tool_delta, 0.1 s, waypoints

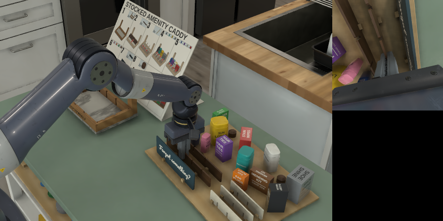R 54 926 1062, 0 100 0, -84 0 -54, 3. Base. Camera 963, 0 59 81, 100 0 0

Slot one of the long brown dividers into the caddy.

R499500478500500500497 B501500499
